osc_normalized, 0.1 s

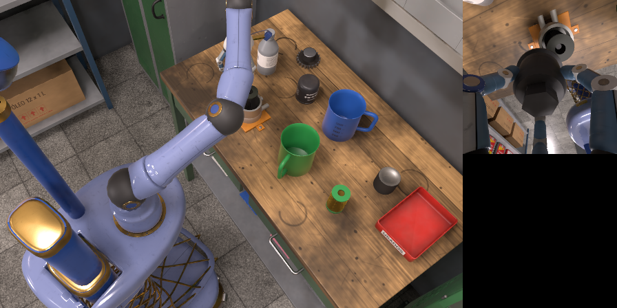R 582 38 1097, 0 -1 -100, -92 -39 0, 63, tips 0 -39 146, 34 19 146, -35 21 146. Base. Camera -153 -541 2178, 38 32 -87, 63 -77 0

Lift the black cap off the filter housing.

[0.003, 0.128, -0.034, -0.001, 0.001, -0.049, 0.32, 0.000, 0.000, 0.000, 0.000, 0.000, 0.000, 0.000, 0.000, 0.000, 0.000, 0.000, 0.000]
